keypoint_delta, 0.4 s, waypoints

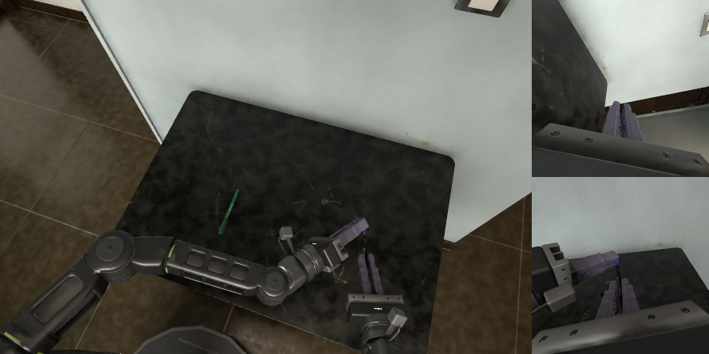R 195 859 198, 3 35 94, 100 1 -4, 9. L 187 843 281, 80 19 58, 42 -86 -29, 7. Camera 1010, -4 90 44, 100 4 0

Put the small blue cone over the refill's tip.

R500500500509500500491500500 L501500496497503500501495498
